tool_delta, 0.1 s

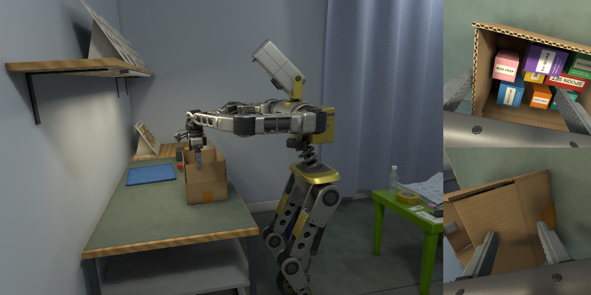R -169 407 1527, 11 71 -69, -12 70 70, 55. L -130 373 1296, 0 100 0, -16 0 99, 110. Base. Camera 556, -1 23 97, 100 6 0

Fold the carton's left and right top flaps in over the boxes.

R500494523500500500500 L500522505500500500500 B500500500
